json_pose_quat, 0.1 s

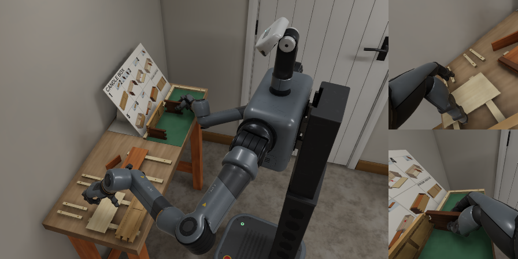R 582 -229 55, 75 12 -65, 16 -99 0, 5, tips 16 35 123, 24 57 125, 6 57 124, -14 43 56. L 567 408 81, 2 0 -100, -99 -16 -2, 96, tips 16 9 123, 29 -102 125, 6 -104 125, -13 -40 67. Base. Camera -102 900 1162, 33 -64 -70, -90 -44 -3
{"right": {"position": [0.582, -0.229, 0.055], "rotation": [0.035, -0.905, -0.071, -0.418], "gripper": 0.005, "thumb": [0.016, 0.035, 0.123], "index": [0.024, 0.057, 0.125], "middle": [0.006, 0.057, 0.124], "ring": [-0.014, 0.043, 0.056]}, "left": {"position": [0.567, 0.408, 0.081], "rotation": [0.008, -0.761, 0.649, -0.007], "gripper": 0.096, "thumb": [0.016, 0.009, 0.123], "index": [0.029, -0.102, 0.125], "middle": [0.006, -0.104, 0.125], "ring": [-0.013, -0.040, 0.067]}, "base": [0.000, 0.000, 0.000]}

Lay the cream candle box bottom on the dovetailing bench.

{"right": {"position": [0.586, -0.228, 0.052], "rotation": [0.024, -0.907, -0.062, -0.416], "gripper": 0.000, "thumb": [0.019, 0.055, 0.116], "index": [0.023, 0.045, 0.120], "middle": [0.006, 0.050, 0.120], "ring": [-0.013, 0.043, 0.056]}, "left": {"position": [0.567, 0.408, 0.066], "thumb": [0.016, 0.010, 0.123], "index": [0.029, -0.103, 0.125], "ring": [-0.013, -0.041, 0.066]}}
